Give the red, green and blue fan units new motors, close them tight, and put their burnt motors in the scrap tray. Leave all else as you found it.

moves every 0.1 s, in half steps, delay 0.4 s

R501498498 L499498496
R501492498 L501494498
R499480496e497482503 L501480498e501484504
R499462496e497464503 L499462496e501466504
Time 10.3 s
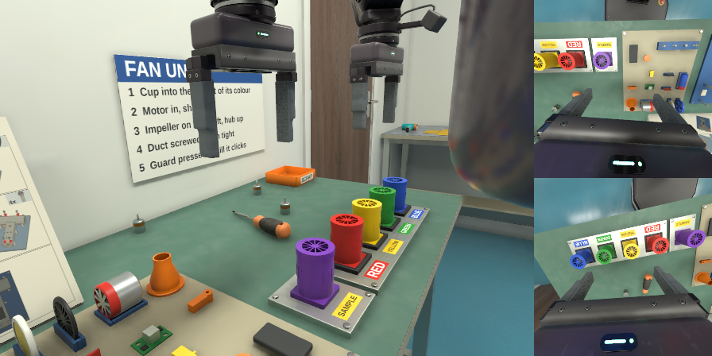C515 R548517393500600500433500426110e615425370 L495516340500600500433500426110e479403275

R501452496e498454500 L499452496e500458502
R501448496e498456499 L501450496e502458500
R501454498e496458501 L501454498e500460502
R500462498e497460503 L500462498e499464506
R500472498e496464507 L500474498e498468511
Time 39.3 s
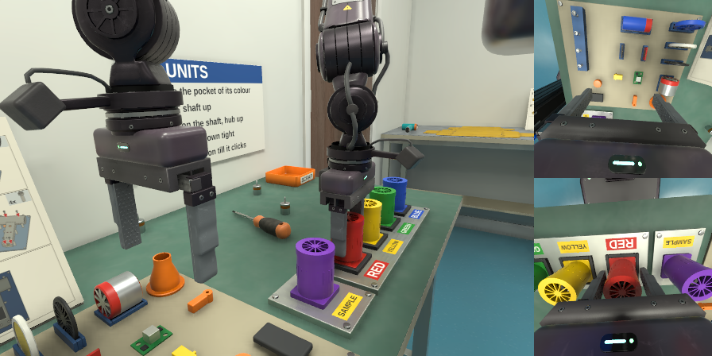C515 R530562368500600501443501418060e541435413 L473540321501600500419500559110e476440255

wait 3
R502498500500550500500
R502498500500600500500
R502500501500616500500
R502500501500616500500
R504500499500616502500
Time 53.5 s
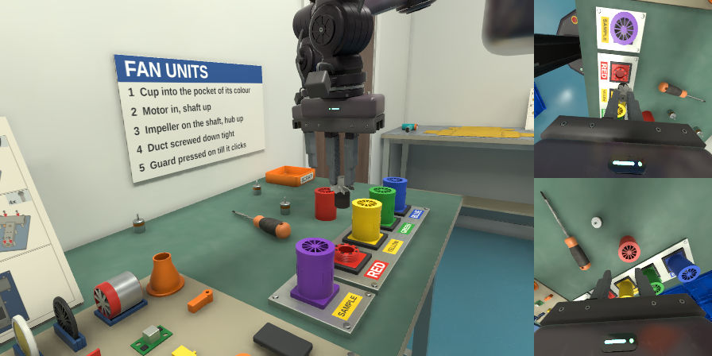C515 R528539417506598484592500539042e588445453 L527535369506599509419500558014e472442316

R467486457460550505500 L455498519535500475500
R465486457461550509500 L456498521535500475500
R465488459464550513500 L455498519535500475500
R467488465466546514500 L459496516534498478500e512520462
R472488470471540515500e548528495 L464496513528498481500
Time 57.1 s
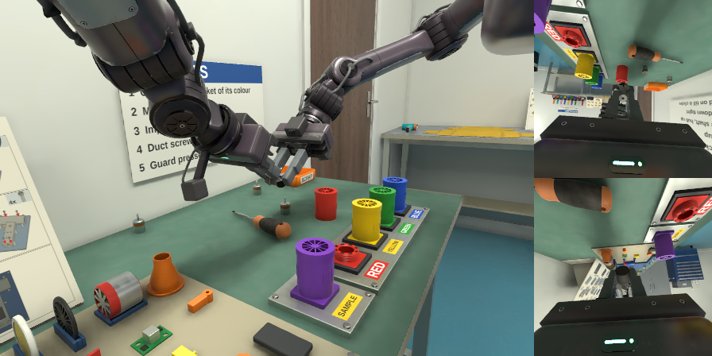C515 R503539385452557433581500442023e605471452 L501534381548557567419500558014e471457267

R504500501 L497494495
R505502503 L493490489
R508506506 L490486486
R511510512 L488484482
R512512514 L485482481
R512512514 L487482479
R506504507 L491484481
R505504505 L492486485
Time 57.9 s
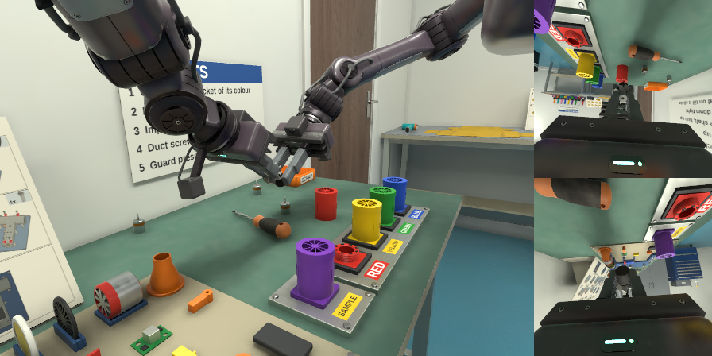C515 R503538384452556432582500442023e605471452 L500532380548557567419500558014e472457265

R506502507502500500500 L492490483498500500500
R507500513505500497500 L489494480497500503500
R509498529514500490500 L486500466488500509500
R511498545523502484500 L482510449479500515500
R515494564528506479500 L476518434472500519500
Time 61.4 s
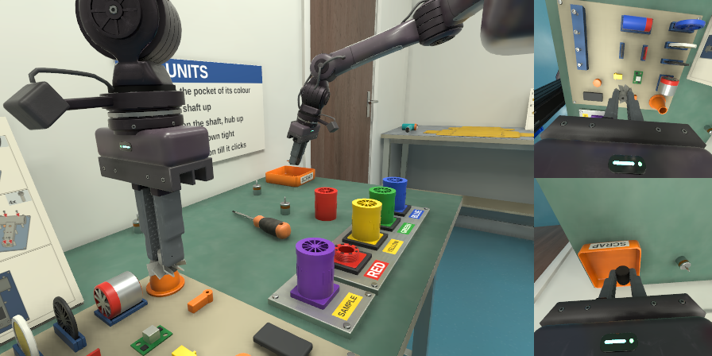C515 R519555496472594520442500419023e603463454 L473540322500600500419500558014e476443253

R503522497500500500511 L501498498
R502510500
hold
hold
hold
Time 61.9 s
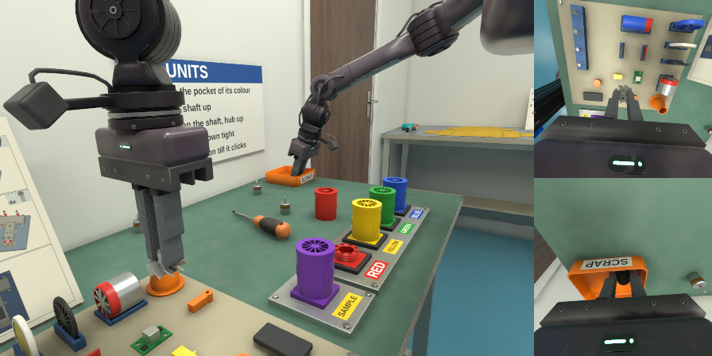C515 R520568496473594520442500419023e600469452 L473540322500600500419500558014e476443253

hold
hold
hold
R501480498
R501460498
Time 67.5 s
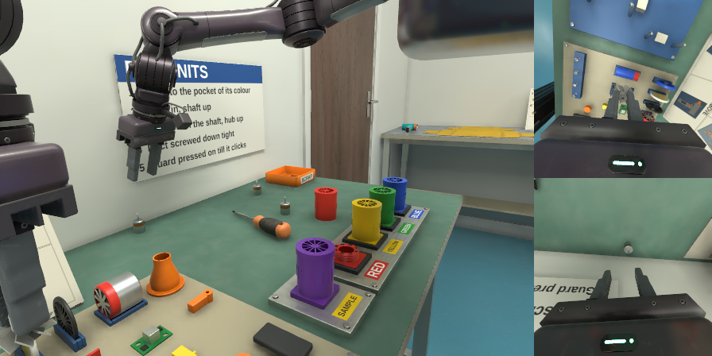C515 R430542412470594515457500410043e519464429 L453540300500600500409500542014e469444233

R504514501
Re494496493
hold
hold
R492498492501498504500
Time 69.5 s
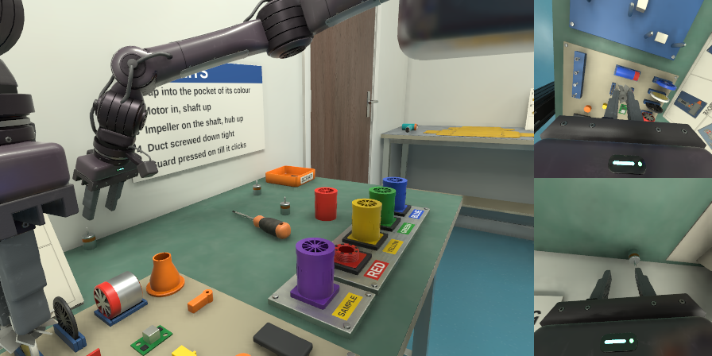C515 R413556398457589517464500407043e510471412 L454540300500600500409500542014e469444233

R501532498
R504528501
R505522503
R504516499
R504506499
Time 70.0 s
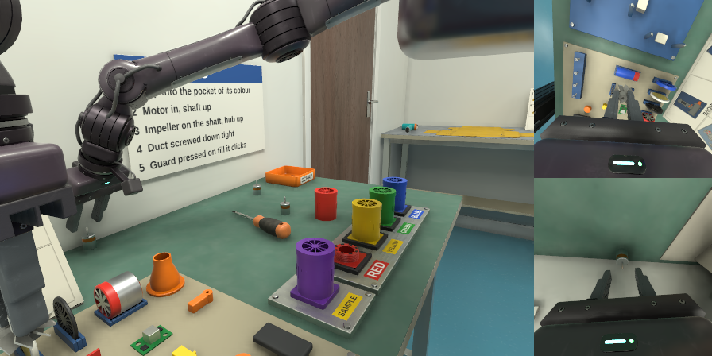C515 R408560393453586520461500408042e508474403 L453540300500600500409500542014e469444233

hold
hold
R506498501500500500477
hold
hold
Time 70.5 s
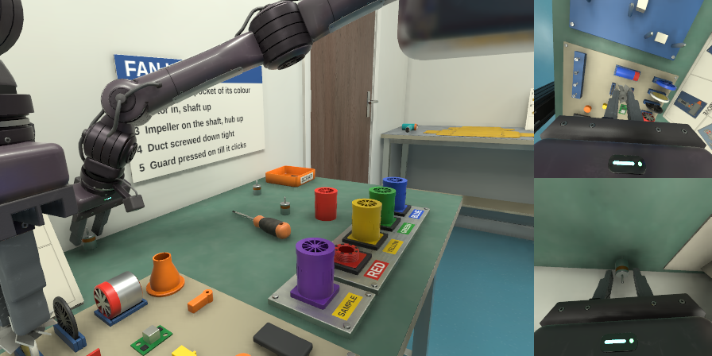C515 R407566393453586520461500408037e508477399 L453540300500600500409500542014e469444233

hold
hold
hold
hold
hold
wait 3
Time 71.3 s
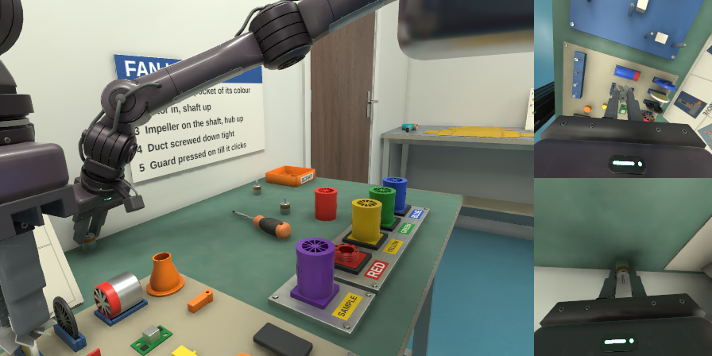C515 R407566393453586520461500408022e508477399 L453540300500600500409500542014e469444233

hold
R507496502
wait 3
R506482501
R510466498e498482519
R520450491e503472538
R534436479
R545426475500498500500
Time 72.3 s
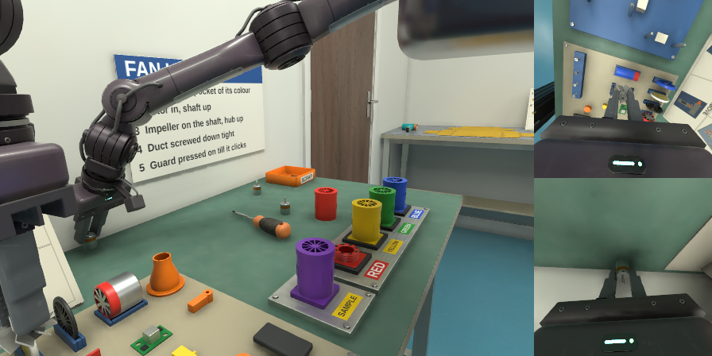C515 R408566393453586520461500408022e508477400 L453540300500600500409500542014e469444233

R555424470500494500500
R569432471500484500500
R580448475500472500500e537480569
R590468482500460500500e549480577
R601484484500450498500e562486578
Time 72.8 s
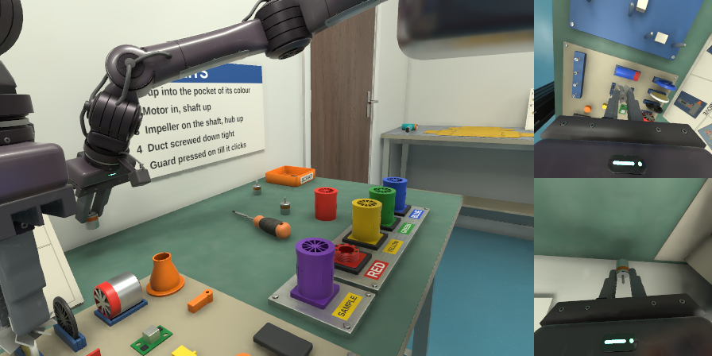C515 R414552389452586520461500408022e511471413 L453540300500600500409500542014e469444233

R603492485500446498500e572490575
R602496488500448500500e573488565
R592496488500452500500e568488554
R578496490498458499500e559490539
R556498493498470499500
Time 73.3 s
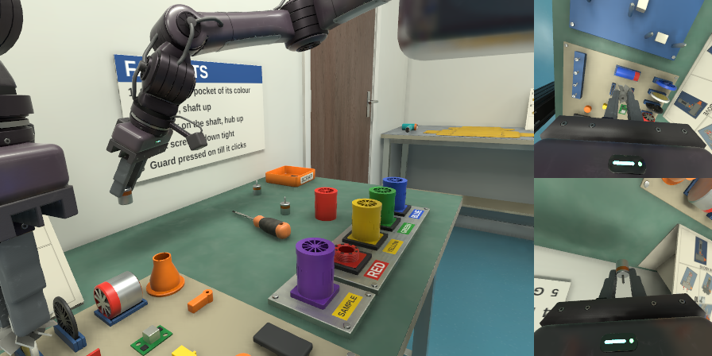C515 R436540383449586505491500400022e523465434 L454540300500600500409500542014e469444233

R534500496500482500500
R516500498
R506498499500498500500
R502498500
hold
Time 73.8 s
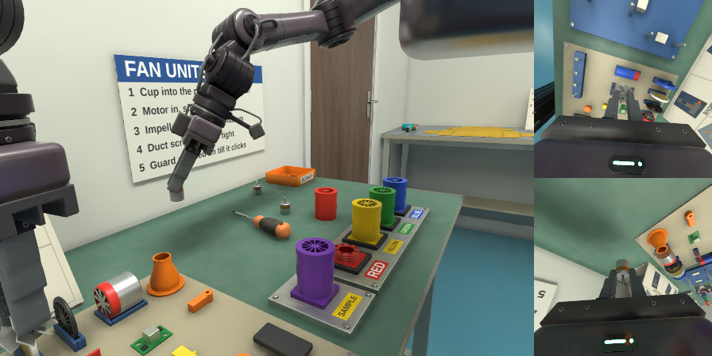C515 R458539381451586484531500405022e541463448 L454540300500600500409500542014e469444233

hold
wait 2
R500500502
hold
hold
R502498500
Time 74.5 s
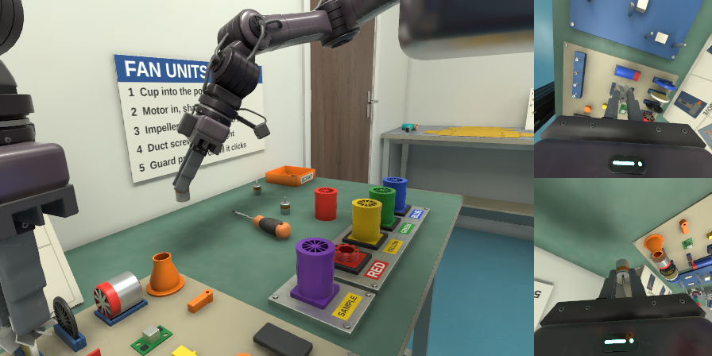C515 R460539380452586482534500406022e542462448 L454540300500600500409500542014e469444233

hold
B497498496
B486491483
B473482466
B463476454
B461474452
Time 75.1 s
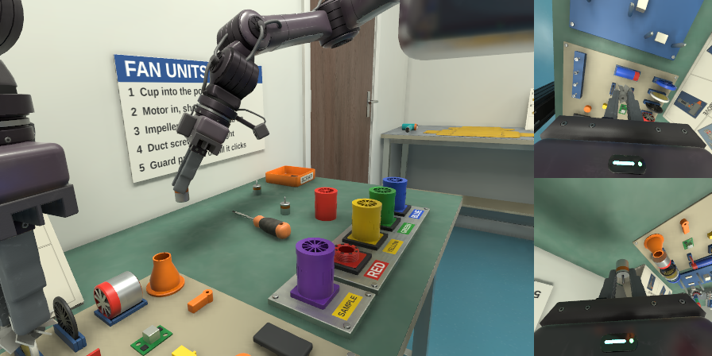C515 R460539380452586482534500406022e542463448 L453540300500600500409500542014e469444233

B467478460
B480486475
hold
hold
hold
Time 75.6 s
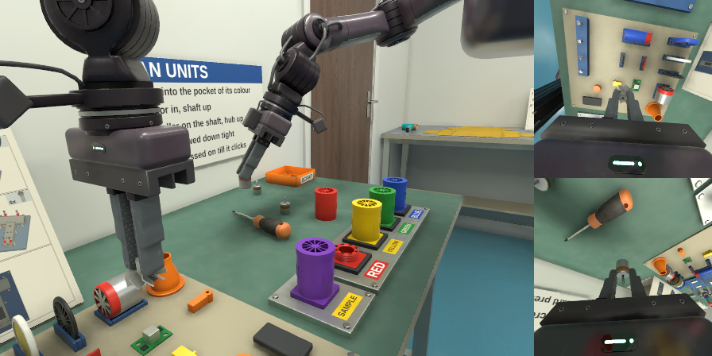C515 R491539398449585489520500402022e576462453 L473539319499600500417499555014e476444248

hold
hold
hold
hold
hold
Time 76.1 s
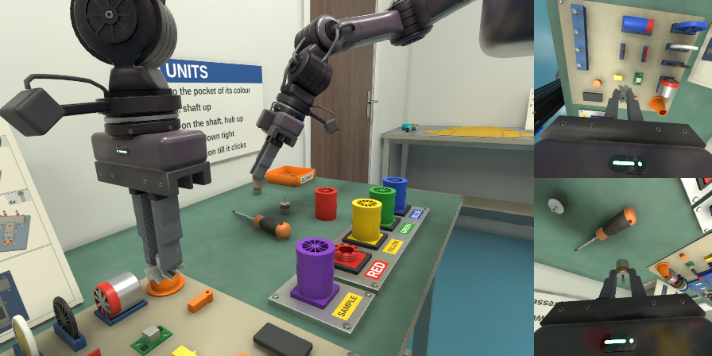C515 R492540400450586491518500402022e586463453 L472541321501600500418501557014e479444254

hold
hold
R514498490500496500500
R527496477500488500500
R544498461500478500500
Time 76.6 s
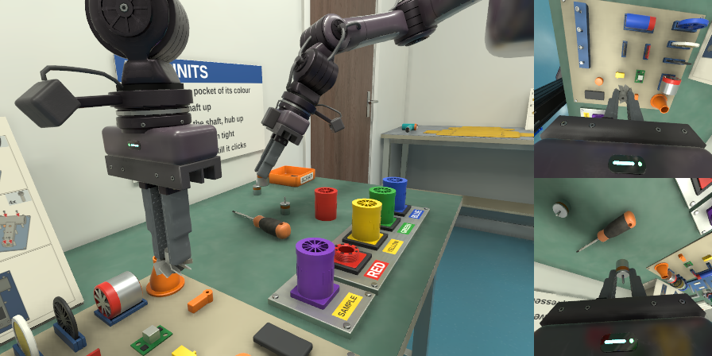C515 R495539400449586491518500402022e587462453 L475540322500600500418500557014e479444254

R556500443500472500500
R566500433500466500500e518500506
R571498429500462500500e518498506
R575498428500462500500e513500503
R575500428500464500500e508504500
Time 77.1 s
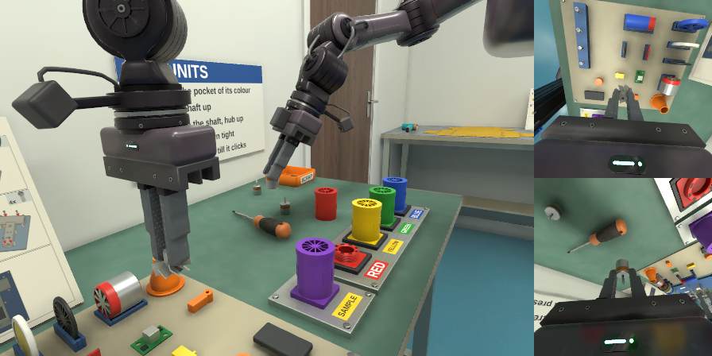C515 R501539393451586485529500404022e589463454 L475540322500600500418500557014e479444253

R569508434500466500500e504510499
R558518443500470500500e500514498
R542536461498478499500e501522494
R523546478498488500500e502524493
R512540491500496500500
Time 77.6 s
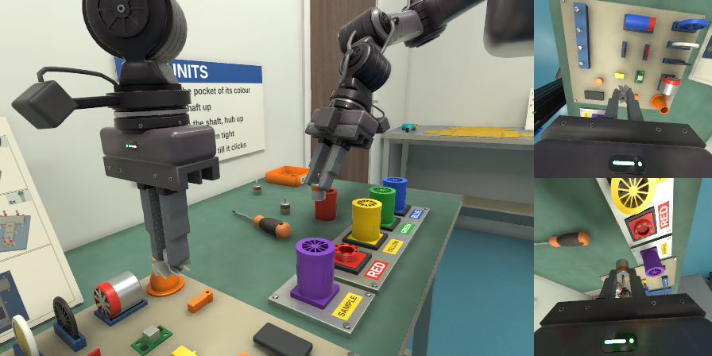C515 R521539374459586470560500420022e593463454 L474540322500600500418500557014e479444253

R506526499
R502512501500500500500
hold
hold
hold
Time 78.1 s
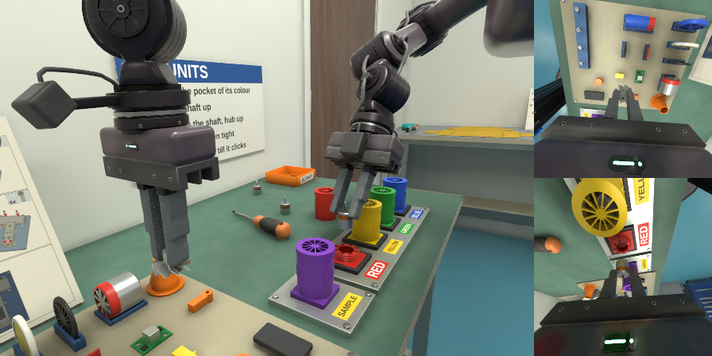C515 R528549366464586464571500429022e593469453 L474540322500600500418500557014e479444254

R507512502
R509524504
R507530502
R504530501
R504528499
R502522500
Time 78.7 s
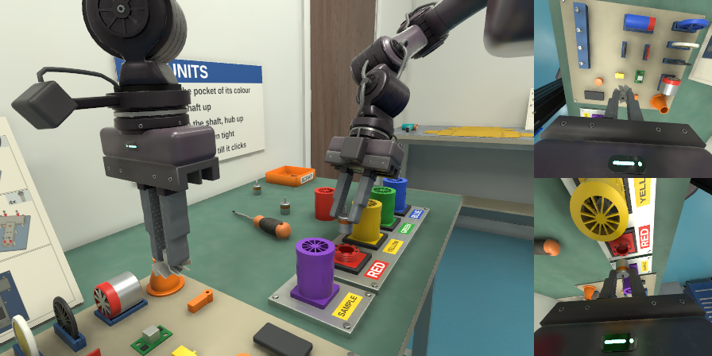C515 R529551367464586464571500429022e594470453 L474540322500600500418500557014e479444254

R502518500
R502516500500500500512
R502508500
hold
hold
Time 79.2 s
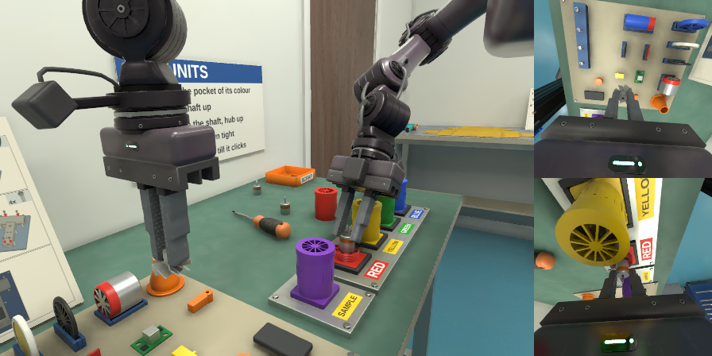C515 R529559367464586464571500429022e595474452 L474540322500600500418500557014e479444254

hold
hold
hold
hold
R502486501503500497500
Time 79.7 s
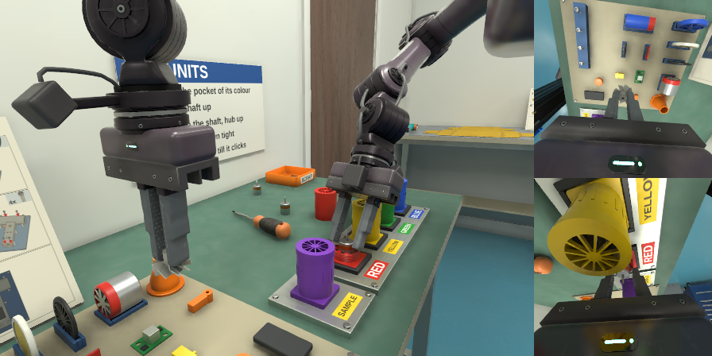C515 R529562367464586464571500429034e595475451 L474540322500600500418500557014e479444254

R504470501509500494500
R504444501513500487500e446466499
R507424504518498481500e422450492 L504498501
R507422519522486480500 L514498509
R508434535524468480500 L530498522
R510456557521446485500 L556498544
R508480576516424490532 L577498562
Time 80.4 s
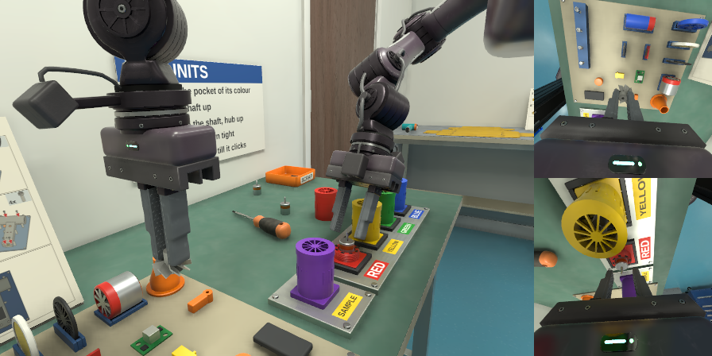C515 R530555367469590469571500429034e589471451 L475540322500600500418500557014e479444254

R509494588513412495500 L589498569
R508498593514408497500e508458506 L590498573e471500604
R505498591514406499500e503458505 L589500569e479498616
R503498590513406503500e504448501 L588500567
R501500590514406505500e506446501 L589498569e500496630
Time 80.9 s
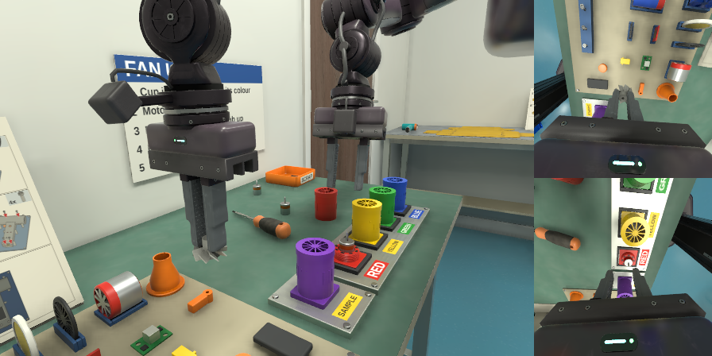C515 R531541379492598480593500463034e579456451 L485540331500600500418500557014e474444264

R499500591512408507500e515458503 L589498571e510488629
R500506584510414508500 L589500569e523498622
R501514572508424508500e527500508 L586504566e531512612
R500532549506446507500 L568518554e531524587
R501548529503468503500 L548534538e525530562
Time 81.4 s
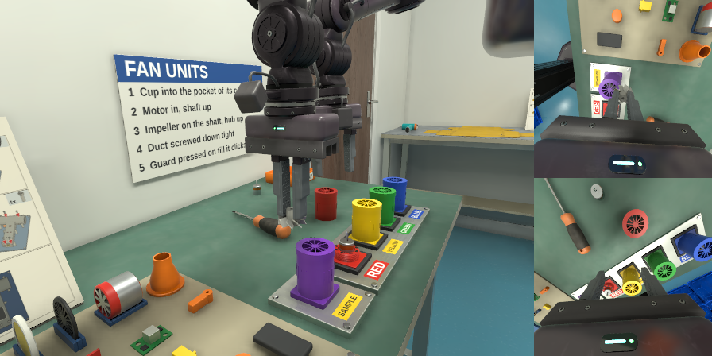C515 R532541405504600492587500549066e582443453 L509540351500600500418500557014e469444297

R498542511502484501500 L525536517e514524532
R500528498 L507530502
R501512494 L499516496
R501502498 L501504496
hold
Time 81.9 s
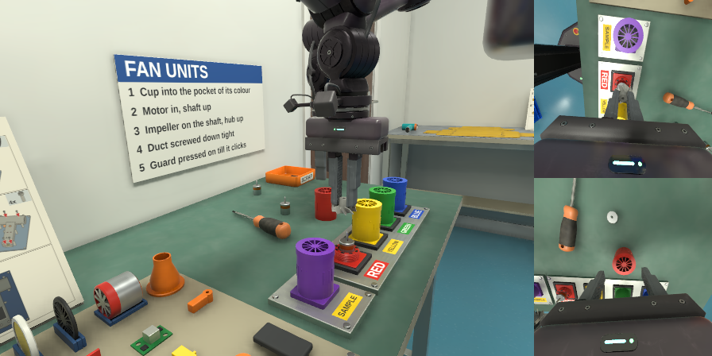C515 R531548422501600500544500590066e587443454 L529545367500600499418500557014e477447325

hold
hold
hold
R499498494
L499498496
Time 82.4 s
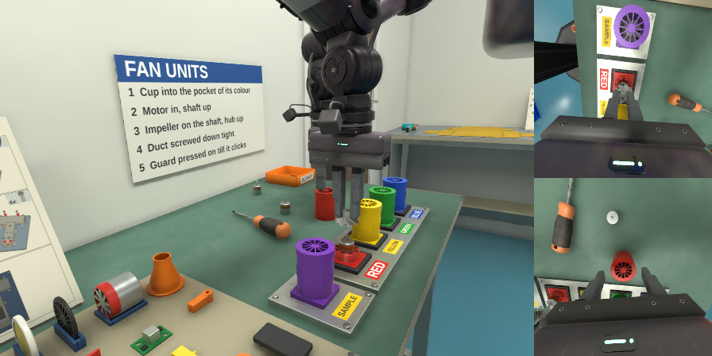C515 R531552423500600500542499591066e586445454 L530549368500600500418500557014e478450326

hold
L500498498
hold
hold
R501508498 L501510498
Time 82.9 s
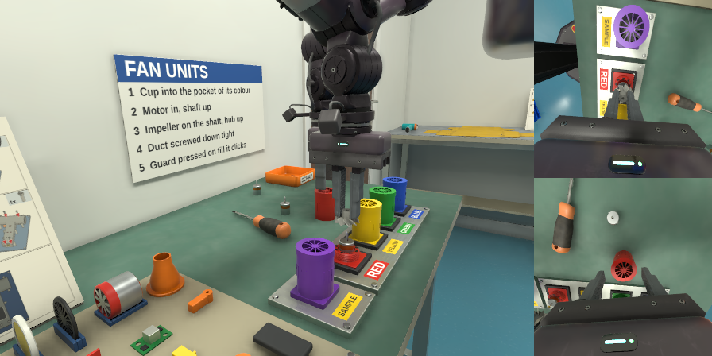C515 R531552422500600500542499591066e586445454 L530549368500600500418500557014e478450326

R504520499 L502522500
R504536499 L502524500
R501548498 L501520498
R500550498 L501518498
R501544498 L500516498
R501532498 L500520498
R500520498 L500526498
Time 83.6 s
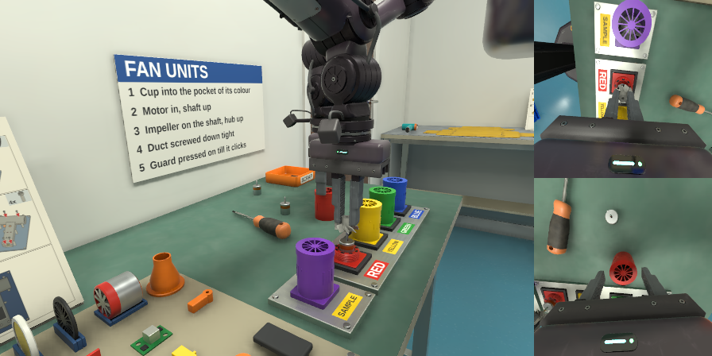C515 R531556423500600500542500591066e585448454 L530553368500600500418500557014e478452327

R500510498 L499528496
R500502500 L499528496
L499526496
R500498498498500500480 L499530496
L499528496
